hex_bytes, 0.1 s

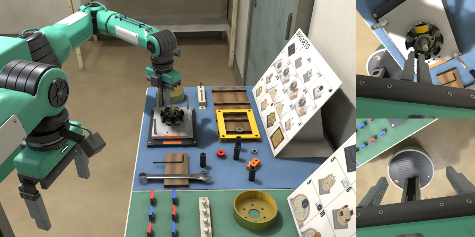R -202 446 427, 0 100 0, -31 0 -95, 110. L -59 630 1020, 0 100 1, 77 0 -64, 6. Base. Camera 731, -1 57 82, 100 2 0

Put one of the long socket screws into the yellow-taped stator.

8008008008008008000008037FE826800800800FF2800800800
